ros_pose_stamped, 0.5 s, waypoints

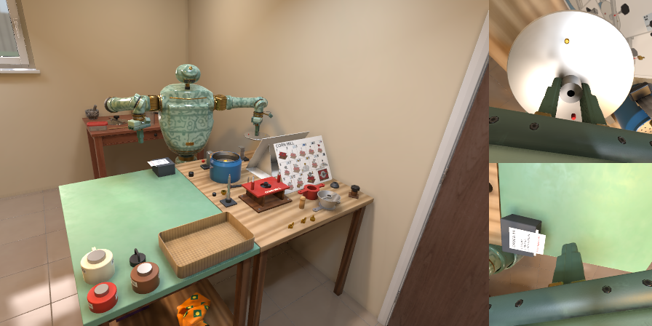R 539 -339 268, -1 0 -100, 65 -76 0, 0. L 376 429 222, 0 1 -100, 83 -56 -1, 28. Base. Camera 2074 -362 782, -85 36 -39, 36 93 6
right_pose: {position: {x: 0.5388, y: -0.3394, z: 0.2677}, orientation: {x: -0.938, y: -0.346, z: 0.004, w: 0.001}}
right_gripper: {position: 0.0000}
left_pose: {position: {x: 0.3760, y: 0.4288, z: 0.2222}, orientation: {x: -0.884, y: -0.467, z: 0.000, w: 0.004}}
left_gripper: {position: 0.0284}
base: {forward: 0.0000, left: 0.0000, turn_left: 0.000}

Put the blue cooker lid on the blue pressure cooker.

right_pose: {position: {x: 0.5389, y: -0.3398, z: 0.2674}, orientation: {x: -0.938, y: -0.346, z: 0.004, w: 0.002}}
left_pose: {position: {x: 0.4674, y: 0.2605, z: 0.2462}, orientation: {x: -0.982, y: -0.186, z: -0.002, w: 0.002}}
left_gripper: {position: 0.0000}
base: {forward: 0.0001, left: 0.0000, turn_left: 0.000}
